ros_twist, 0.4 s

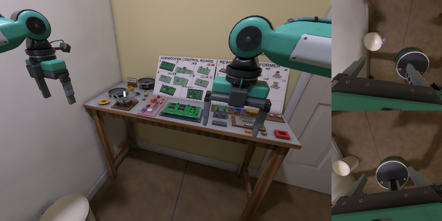R 499 8 247, 0 0 -100, 0 -100 0, 110. L 426 545 264, 0 0 -100, 0 -100 0, 110. Base. Camera 134 37 479, 80 33 -50, 38 -92 0

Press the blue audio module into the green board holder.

right_twist: {linear: {x: 0.003, y: 0.001, z: -0.002}, angular: {x: 0.00, y: 0.00, z: 0.00}}
right_gripper: {position: 0.110}
left_twist: {linear: {x: 0.004, y: 0.000, z: -0.002}, angular: {x: 0.00, y: 0.00, z: 0.00}}
left_gripper: {position: 0.110}
cmd_vel: {linear: {x: 0.140, y: -0.008}, angular: {z: -0.041}}
